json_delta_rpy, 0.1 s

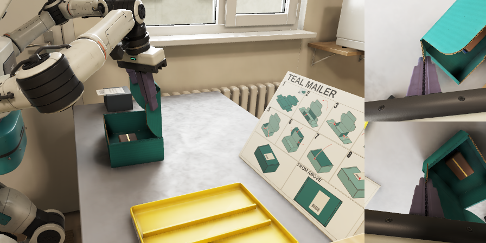R 508 -175 193, 21 14 -97, -60 80 -2, 2. L 516 100 191, 25 -21 -94, -65 -76 -1, 2. Base. Camera 317 -999 500, 30 87 -39, 95 -32 0

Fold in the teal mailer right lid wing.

{"right": {"position": {"x": -3.0, "y": 3.2, "z": 0.0}, "rotation": {"roll": -0.1, "pitch": -0.4, "yaw": -6.0}, "grip": 0.00}, "left": {"position": {"x": -3.0, "y": -3.3, "z": 0.0}, "rotation": {"roll": 0.2, "pitch": -0.5, "yaw": 5.9}, "grip": 0.00}}
